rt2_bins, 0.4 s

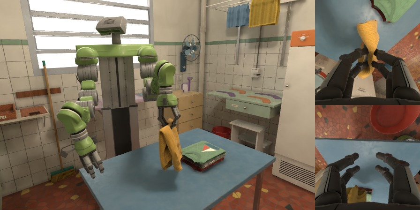R 655 -195 140, 6 24 -97, -93 -33 -14, 40, tips 18 -28 147, 18 28 146, -18 28 147, -18 -28 147. L 613 145 272, 13 1 -99, 53 84 8, 2, tips 18 16 145, 18 -2 146, -18 -1 145, -18 16 145. Base. Camera 1404 -149 599, -92 28 -26, 30 95 -2

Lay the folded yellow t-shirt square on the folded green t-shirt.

0 128 128 128 128 128 128 175 128 128 128 128 128 128 128 128 128 128 128 128 122 150 130 119 131 166 255 128 128 128 128 128 128 128 128 128 128 128 128 128 128 128
